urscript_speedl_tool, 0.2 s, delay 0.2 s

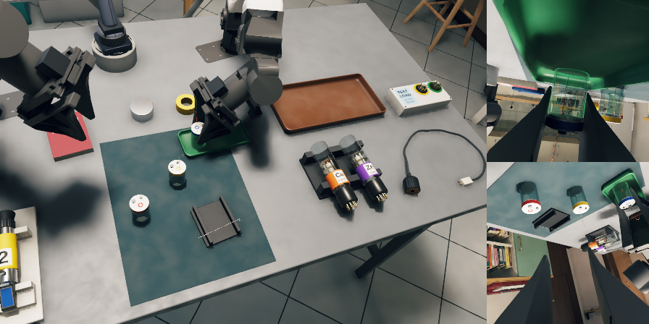R -179 470 375, 69 73 -1, 10 -8 99, 39. L 0 617 495, -72 60 -36, 44 -2 -90, 31. Camera 649, 12 81 57, 99 -15 0

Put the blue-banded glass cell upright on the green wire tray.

speedl(in_tool([0.000, 0.000, 0.000, 0.00, 0.00, 0.00]), a=5) # right
rq_move(123) # right
speedl(in_tool([0.004, 0.002, 0.000, -0.01, 0.03, 0.00]), a=5) # left
rq_move(97) # left
